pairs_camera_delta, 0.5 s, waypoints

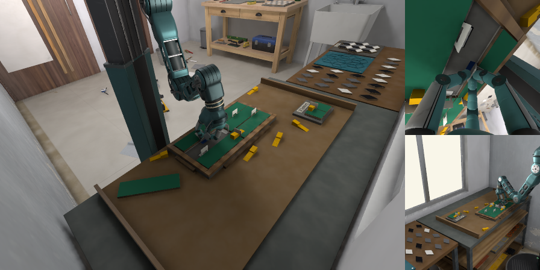R 12 -3 788, -22 53 82, -67 -69 26, 4, tips 0 -13 154, 8 5 153, -8 5 153. Base. Camera 563, -7 -77 -64

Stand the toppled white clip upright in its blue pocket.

position x=+0 y=+0 z=+1 grip=+13 thumb thumb_x=+0 thumb_y=-4 thumb_z=-2 index index_x=+7 index_y=+3 index_z=-1 middle middle_x=-7 middle_y=+4 middle_z=-1 | base forward=+0 left=+0 turn_left=+0.0
